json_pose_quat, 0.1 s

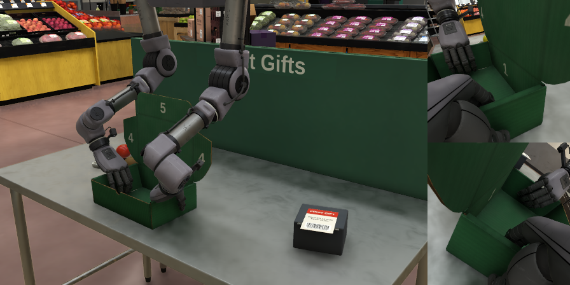R 233 -113 822, -5 -4 -100, -2 100 -4, 25, tips 15 39 123, 23 78 125, 5 80 124, -14 80 122, -35 82 109. L 219 152 831, -46 -1 -89, 5 100 -4, 5, tips 17 -41 123, 22 -61 124, 5 -60 124, -12 -58 122, -30 -58 109. Base. Camera 1056 1074 1423, -69 -65 -31, -68 73 -2
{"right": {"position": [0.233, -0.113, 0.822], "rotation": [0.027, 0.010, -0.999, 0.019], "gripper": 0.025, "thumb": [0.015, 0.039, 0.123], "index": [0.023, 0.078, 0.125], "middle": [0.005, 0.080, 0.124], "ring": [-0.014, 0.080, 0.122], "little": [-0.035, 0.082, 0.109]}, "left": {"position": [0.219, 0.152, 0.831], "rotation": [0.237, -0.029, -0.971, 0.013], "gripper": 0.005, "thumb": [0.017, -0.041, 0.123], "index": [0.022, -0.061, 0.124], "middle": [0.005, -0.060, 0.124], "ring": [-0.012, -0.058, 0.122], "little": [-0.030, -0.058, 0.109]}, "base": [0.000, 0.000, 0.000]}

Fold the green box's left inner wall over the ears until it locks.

{"right": {"position": [0.232, -0.110, 0.822], "rotation": [0.028, 0.009, -0.999, 0.017], "gripper": 0.005, "thumb": [0.020, 0.071, 0.105], "index": [0.022, 0.060, 0.121], "middle": [0.005, 0.072, 0.123], "ring": [-0.014, 0.074, 0.121], "little": [-0.035, 0.080, 0.109]}, "left": {"position": [0.216, 0.153, 0.826], "rotation": [0.247, -0.027, -0.969, 0.011], "gripper": 0.000, "thumb": [0.018, -0.053, 0.118], "index": [0.022, -0.055, 0.122], "middle": [0.005, -0.056, 0.123], "ring": [-0.012, -0.056, 0.121], "little": [-0.031, -0.058, 0.109]}}
